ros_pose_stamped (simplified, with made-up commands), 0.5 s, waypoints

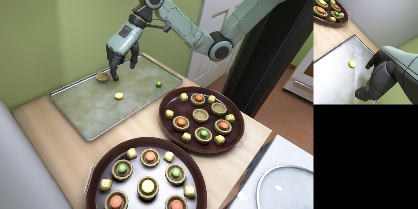R 601 -309 86, 2 -12 -99, 100 2 2, 46, tips 19 11 149, 19 101 150, 8 52 90, -13 48 80. Base. Camera 969 167 511, -54 -44 -71, -68 73 7
pose: {position: {x: 0.6010, y: -0.3094, z: 0.0856}, orientation: {x: 0.699, y: 0.712, z: -0.034, w: 0.050}}
gripper: {position: 0.0462}
thumb: {thumb_x: 0.0192, thumb_y: 0.0112, thumb_z: 0.1489}
index: {index_x: 0.0191, index_y: 0.1007, index_z: 0.1502}
middle: {middle_x: 0.0079, middle_y: 0.0524, middle_z: 0.0895}
ring: {ring_x: -0.0132, ring_y: 0.0482, ring_z: 0.0796}
base: {forward: 0.0000, left: 0.0000, turn_left: 0.000}

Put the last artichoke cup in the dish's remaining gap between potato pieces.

pose: {position: {x: 0.6419, y: -0.3966, z: 0.0698}, orientation: {x: 0.727, y: 0.681, z: -0.051, w: 0.070}}
gripper: {position: 0.0466}
thumb: {thumb_x: 0.0192, thumb_y: 0.0109, thumb_z: 0.1489}
index: {index_x: 0.0192, index_y: 0.1009, index_z: 0.1502}
middle: {middle_x: 0.0079, middle_y: 0.0524, middle_z: 0.0896}
ring: {ring_x: -0.0132, ring_y: 0.0481, ring_z: 0.0790}
